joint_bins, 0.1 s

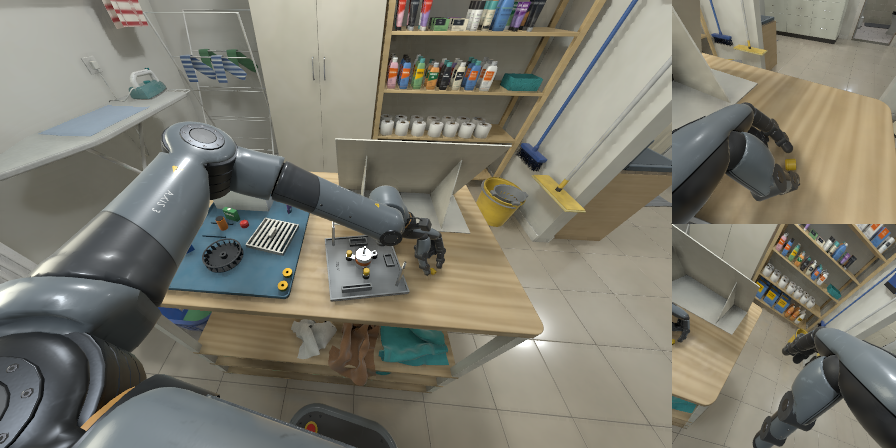R joints 6 81 52 103 -94 111 -172, 380 -419 372, 1 0 -100, 100 0 1, 96, tips 17 -13 122, 29 106 123, 6 107 125, -18 107 121. L joints 91 38 -100 101 93 -22 55, 512 -136 22, -43 -37 -82, -79 60 15, 13, tips 17 -26 124, 25 -67 125, 6 -44 74, -13 -40 67. Torso joints 594. Base. Head 15 45. Camera 129 20 511, 68 18 -71, 25 -97 0

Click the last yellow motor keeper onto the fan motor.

128 128 128 128 128 128 128 255 128 128 128 128 128 128 128 128 128 128 128 128 127 127 126 128 124 130 131 35 128 128 128 128 128 128 128 128 128 128 128 128 128 128 128 128 128 128
